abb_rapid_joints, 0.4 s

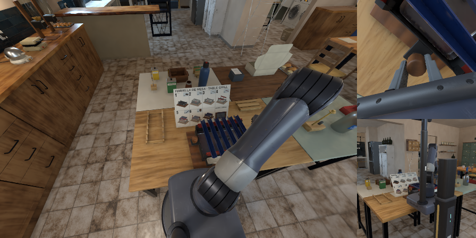R joints 54 47 81 0 51 156, 351 -398 145, 0 0 -100, 50 86 0, 34. Torso joints 535. Base. Head -8 52. Camera 15 142 793, 61 -8 -79, -14 -99 0
MoveAbsJ [53.9,46.9,81.3,0.2,51.5,156.1], vmax, fine, tool0;
g_MoveTo 34.4;
Set_torso [534.5];
Set_base [0.0,0.0,0.0];
Set_head [-7.9,52.0];

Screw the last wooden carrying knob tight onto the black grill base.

MoveAbsJ [53.9,47.0,81.5,0.2,51.3,156.2], vmax, fine, tool0;
g_MoveTo 49.7;
Set_base [-0.1,-0.1,0.0];
Set_head [-7.9,52.1];
